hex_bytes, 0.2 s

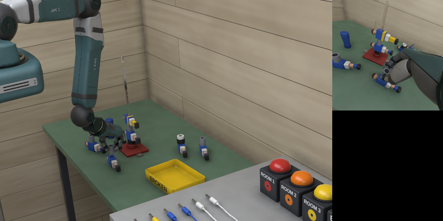R -261 828 1785, -18 91 36, 90 0 45, 13, tips 15 33 124, 21 61 125, 4 61 125. Base. Camera 1600, -3 37 93, 100 8 0

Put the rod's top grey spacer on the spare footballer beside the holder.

7DC7EF846800800800FEF800800800800800800800800800800800800
